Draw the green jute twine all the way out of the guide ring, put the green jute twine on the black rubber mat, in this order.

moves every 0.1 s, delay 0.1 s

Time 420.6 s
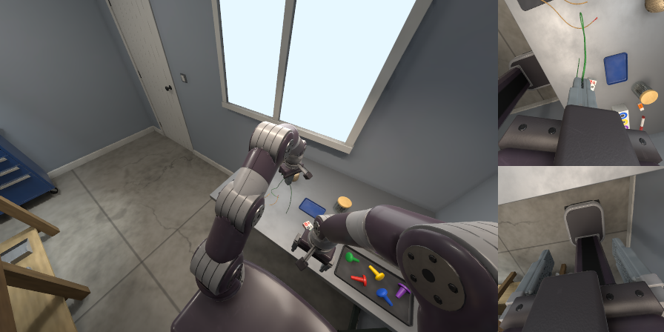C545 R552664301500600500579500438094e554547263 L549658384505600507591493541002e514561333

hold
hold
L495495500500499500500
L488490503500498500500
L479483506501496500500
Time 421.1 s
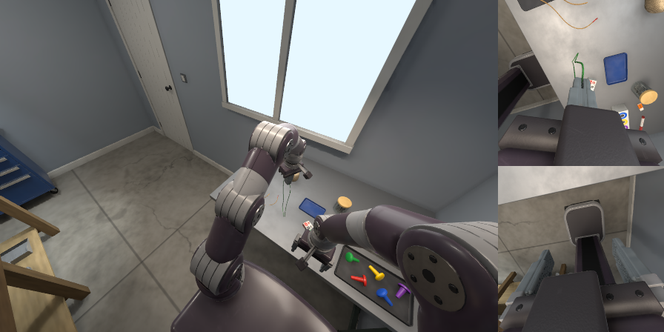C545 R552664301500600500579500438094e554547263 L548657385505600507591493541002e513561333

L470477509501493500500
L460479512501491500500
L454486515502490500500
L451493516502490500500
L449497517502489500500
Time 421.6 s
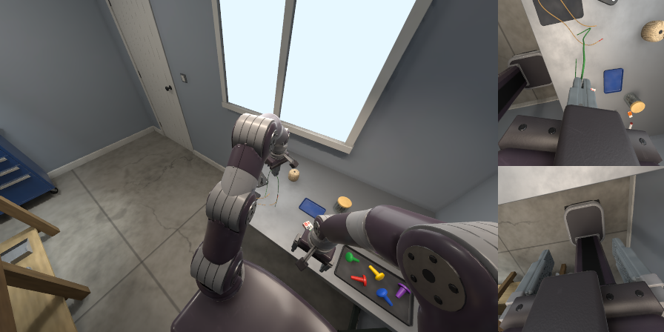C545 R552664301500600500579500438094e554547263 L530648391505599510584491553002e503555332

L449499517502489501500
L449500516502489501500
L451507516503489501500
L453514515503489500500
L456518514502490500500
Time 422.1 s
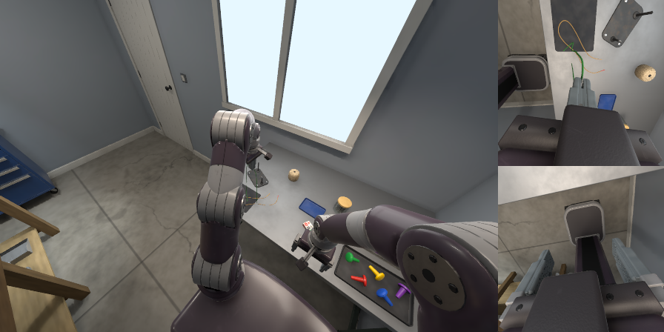C545 R552664301500600500579500438094e554547263 L502649401503599514572488569002e491555335

L458520514502491501500
L463524516502494501500
L470527518501497500500
L478530522
L485532526
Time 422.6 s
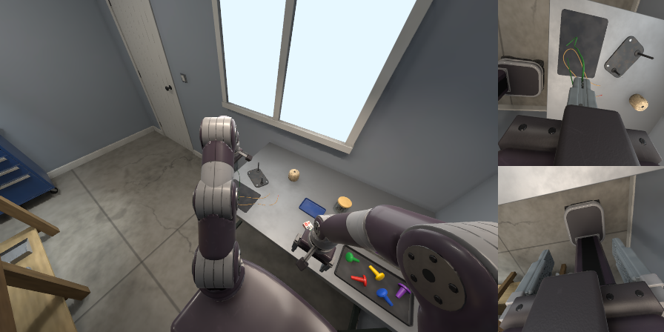C545 R552664301500600500579500438094e555547263 L481661411501599516561486578002e481564345

L494534527
L503535525
L513536520
L522536513
L527535504
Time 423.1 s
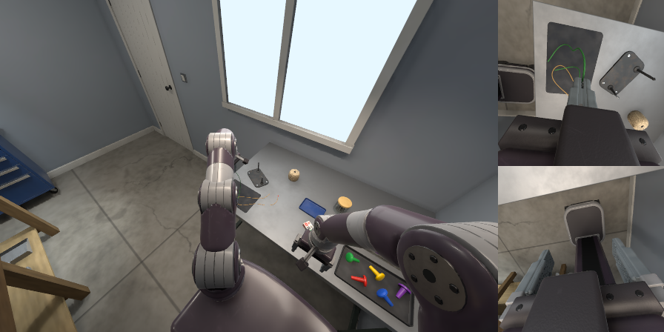C545 R552664301500600500579500438094e555547262 L479680425501599516561487578002e480585358

L530534496
L529533488501500500500
L526532481
L521532474
L514531470
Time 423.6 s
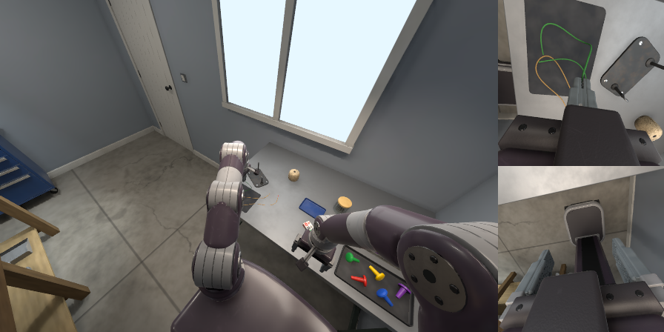C545 R552664301500600500579500438094e554547262 L494700422500599517561486578002e489596361

L504531468
L496532469
L487532474
L481530480
L481524486
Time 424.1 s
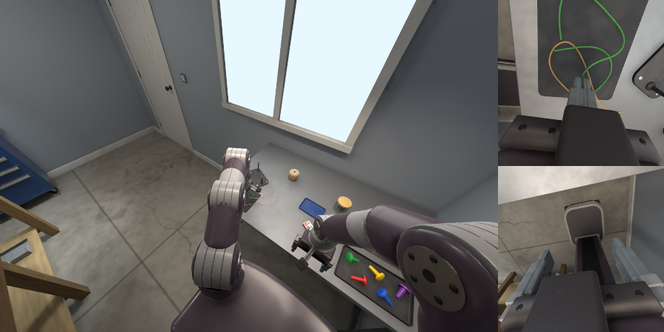C545 R552664301500600500579500438094e554547263 L494718407501599517561486578002e490602361

L485516492
L492508496
hold
hold
hold
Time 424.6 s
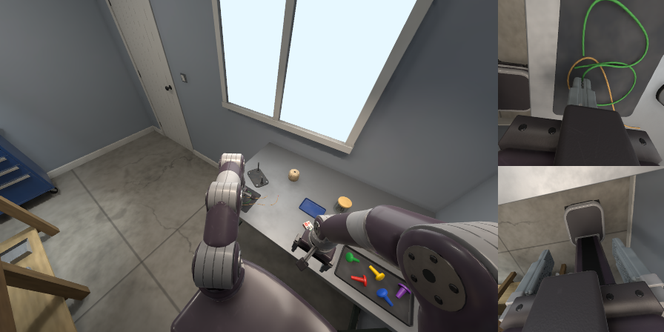C545 R552664301500600500579500438094e555547262 L488727403501599517561486578002e486608362

L500498499500500500534
hold
hold
hold
hold
L500494498
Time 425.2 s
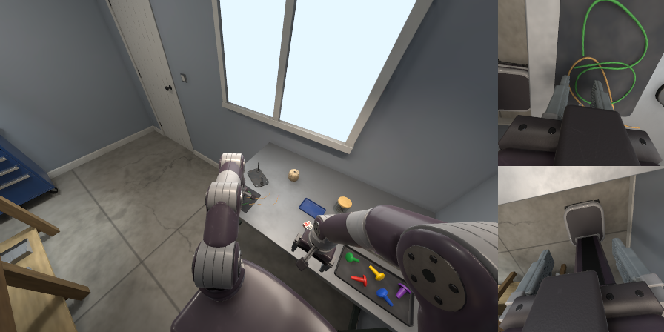C545 R552664301500600500579500438094e555547262 L488726403501599517561486578036e486608362

L500487497
Re500500500 L500477495e500477500
L500468494
L500462490
L500458486
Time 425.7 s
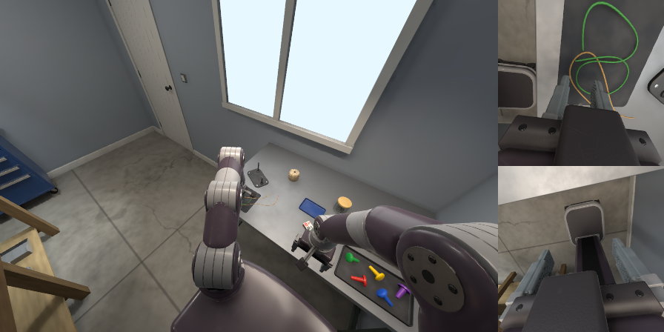C545 R552664301500600500579500438094e554548262 L488718402501598517561486578036e486598361

L499456482
L499457479
L499462479
L500467482
L500474486
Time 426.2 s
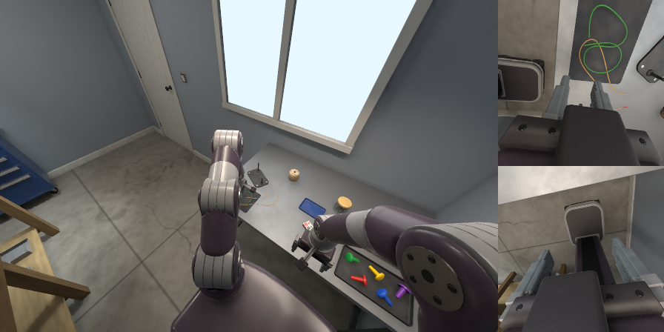C545 R552664301500600500579500438094e554548263 L487695393501598518561485578036e485576352

L500482490
L500490494
L500496497
L500498498
hold
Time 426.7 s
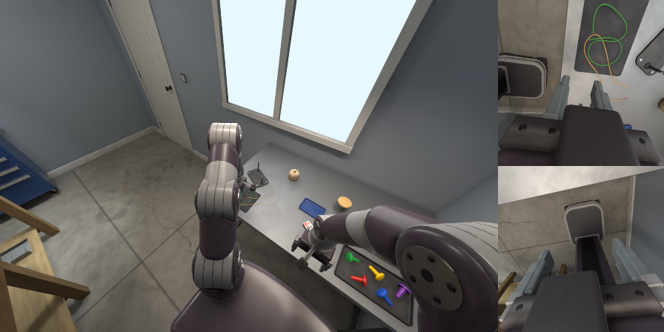C545 R552664301500600500579500438094e554548263 L487687388501599517561486578036e485568347

hold
hold
hold
hold
hold
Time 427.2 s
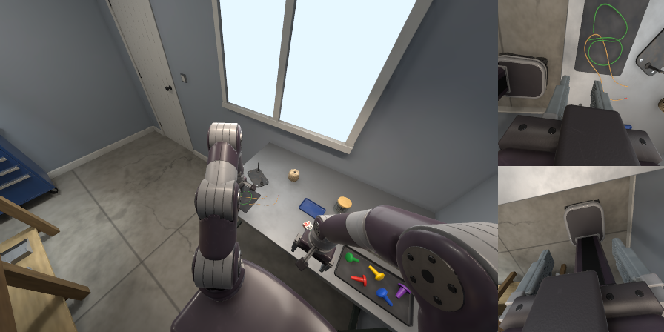C545 R552664301500600500579500438094e554548263 L487687388501599517561486578036e485568347

hold
hold
hold
hold
hold
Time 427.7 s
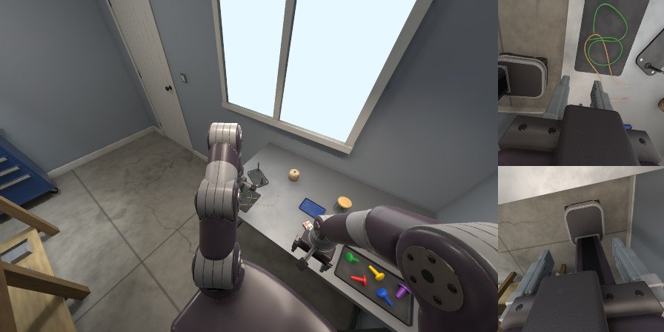C545 R552664301500600500579500438094e554548263 L487687388501599517561486578036e485568347

done
